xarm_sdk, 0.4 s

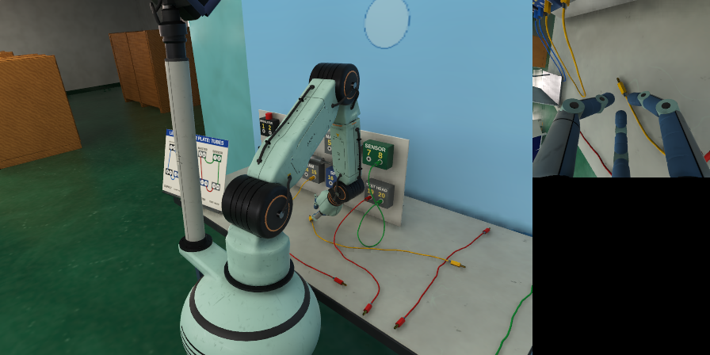R 447 227 65, 21 68 -70, -20 -67 -71, 23, tips 0 -20 147, 17 9 146, -17 9 146. Base. Camera -413 -542 738, 57 71 -41, 76 -65 -7
arm.set_servo_cartesian([447.2, 227.0, 64.7, -134.6, -0.3, -16.7])
arm.set_gripper_position(137)
arm.move_thumb(0.0, -19.7, 146.7)
arm.move_index(16.7, 9.4, 146.3)
arm.move_middle(-16.9, 9.4, 146.2)
base.move(0.0, 0.0, 0.0)

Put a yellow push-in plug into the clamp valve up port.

arm.set_servo_cartesian([447.4, 253.2, 39.6, -134.6, -0.1, -31.1])
arm.set_gripper_position(136)
arm.move_thumb(0.0, -19.8, 146.7)
arm.move_index(16.9, 9.6, 146.5)
arm.move_middle(-17.2, 8.7, 146.3)
base.move(0.2, 0.0, 0.0)
